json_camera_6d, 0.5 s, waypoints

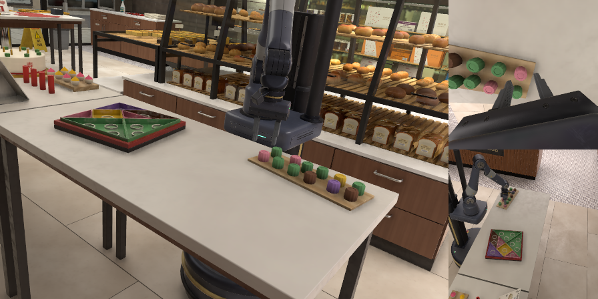R 119 -32 1144, -12 92 38, -94 -22 24, 46. Base. Camera 1269, 11 -93 -36
{"arm": {"position": [0.119, -0.032, 1.144], "rotation": [-0.306, 0.327, -0.894, -0.945, -0.219, 0.244], "gripper": 0.046}, "base": [0.000, 0.000, 0.000]}

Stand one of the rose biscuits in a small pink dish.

{"arm": {"position": [0.126, -0.024, 1.140], "rotation": [-0.301, 0.326, -0.896, -0.948, -0.207, 0.243], "gripper": 0.046}, "base": [0.000, 0.000, 0.000]}
